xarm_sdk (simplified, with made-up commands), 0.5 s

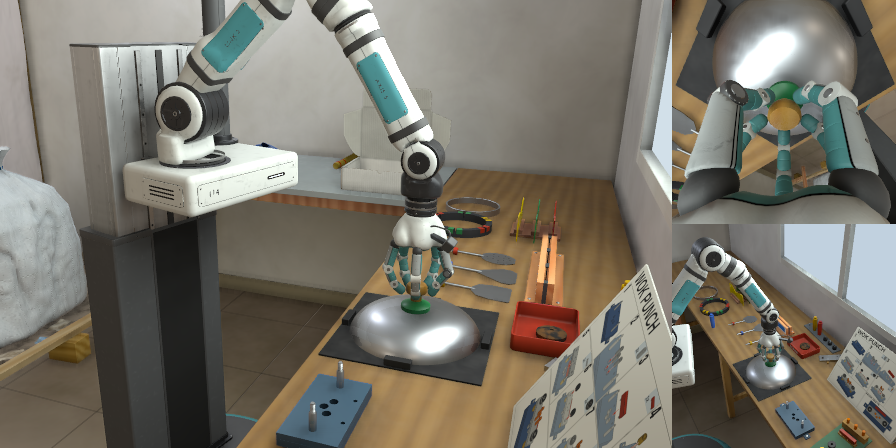R 518 140 98, 0 1 -100, -99 -11 0, 45, tips 0 -31 146, 29 -10 146, 18 25 147, -18 25 147, -29 -9 147. Base. Camera 1032 -853 578, -55 78 -31, 81 58 1
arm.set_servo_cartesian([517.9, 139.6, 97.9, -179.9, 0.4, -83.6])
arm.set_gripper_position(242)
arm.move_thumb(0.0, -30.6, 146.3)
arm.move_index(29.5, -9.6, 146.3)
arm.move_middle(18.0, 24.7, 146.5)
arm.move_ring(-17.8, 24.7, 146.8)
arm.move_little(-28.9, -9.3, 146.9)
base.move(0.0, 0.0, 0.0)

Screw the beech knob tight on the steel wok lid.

arm.set_servo_cartesian([517.6, 139.6, 95.2, -180.1, 0.2, -92.6])
arm.set_gripper_position(110)
arm.move_thumb(0.0, -8.9, 137.4)
arm.move_index(1.8, 0.0, 132.4)
arm.move_middle(0.2, 0.2, 131.8)
arm.move_ring(1.0, -0.8, 131.1)
arm.move_little(0.9, -0.1, 131.1)
base.move(0.1, 0.0, 0.0)
